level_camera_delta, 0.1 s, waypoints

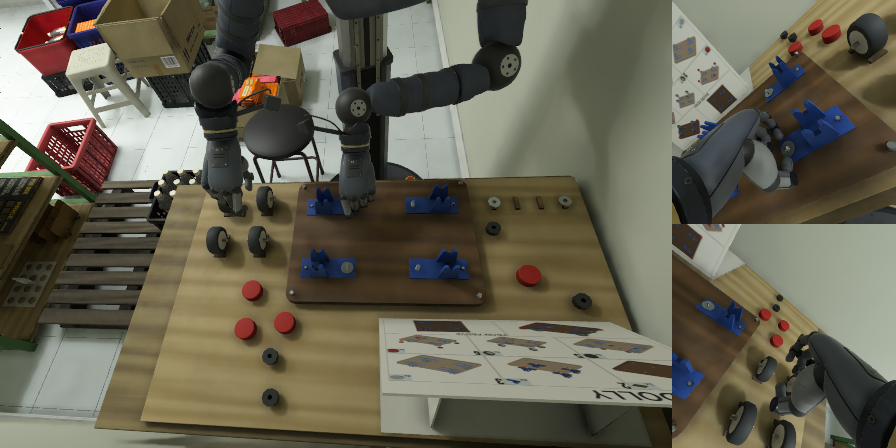R -240 554 391, 0 100 -1, -5 -1 -100, 22, tips 16 21 106, 17 73 108, 6 43 74, -10 40 66, -21 39 60. L -34 661 435, 0 100 0, 4 0 100, 18, tips 17 -23 107, 17 -69 108, 6 -44 66, -10 -41 59, -22 -41 53. Camera 1548, -9 86 50, 99 11 0

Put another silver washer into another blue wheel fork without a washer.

R501500499500499500501t500500500i500500500m500500500r500500500l500500500 L499473500500499500504t500502500i500496500m500500508r500502504l500500502
